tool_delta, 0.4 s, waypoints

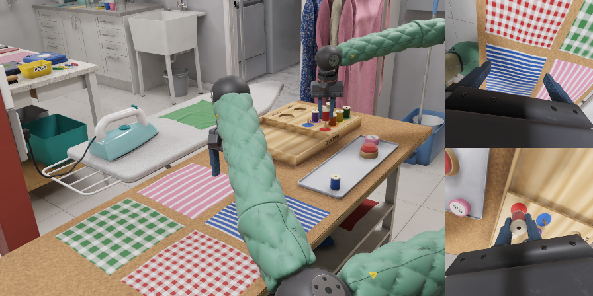R 345 606 1549, 0 100 0, -99 0 14, 28. L 1 524 954, 0 100 0, -75 0 66, 110. Base. Camera 706, -2 42 91, 100 5 0

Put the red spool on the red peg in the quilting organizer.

R500500510500500500494 B500500500
